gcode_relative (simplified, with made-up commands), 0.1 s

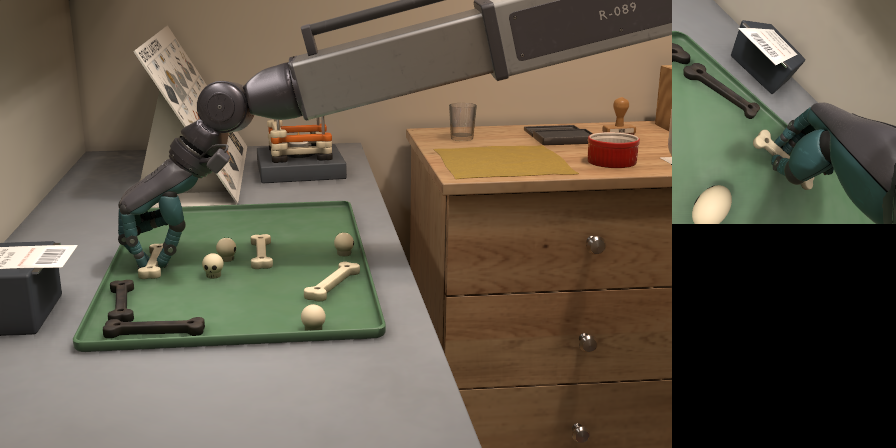R 780 312 20, 0 1 -100, 85 52 1, 9, tips 15 36 122, 23 61 122, 6 59 123, -8 29 70, -16 30 61. Base. Camera 110 1231 431, 38 -87 -31, -92 -39 -2

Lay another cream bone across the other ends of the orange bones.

G91 G1 X-0.2 Y-6.3 Z12.1 A0.0 B0.0 C0.3 S0.0
M100 (ring) 0.1 -0.5 -1.6
